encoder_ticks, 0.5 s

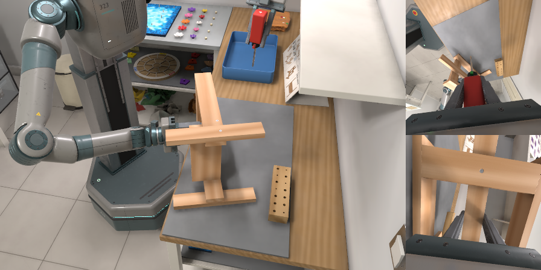R joints 60 43 -107 114 110 39 35, 588 -15 958, 64 76 0, -4 4 100, 50. L joints 97 65 -80 113 -67 74 159, 559 254 1183, 15 -52 -84, 94 33 -4, 42. Torso joints 770. Base. Camera 1178 -664 1818, -49 51 -71, 73 69 -1
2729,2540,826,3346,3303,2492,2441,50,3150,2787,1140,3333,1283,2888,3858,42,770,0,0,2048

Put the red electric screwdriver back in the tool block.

2728,2538,826,3346,3306,2495,2438,40,3108,2985,1145,3377,1269,2904,3806,32,770,0,0,2048
